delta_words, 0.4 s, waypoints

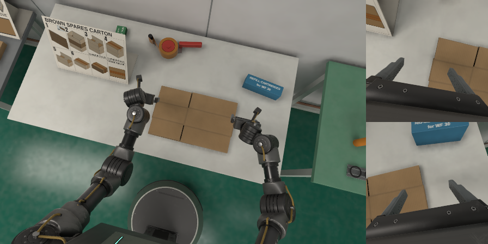R 297 1140 264, 12 87 48, 97 0 -24, 105. L -186 1145 383, 8 94 34, 97 0 -25, 110. Base. Camera 1271, 0 98 22, 100 0 0

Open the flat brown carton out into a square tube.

R left 1 down 49 tipaway 0 close 62 L right 7 down 52 near 2 tipaway 0 close 60 B500500500
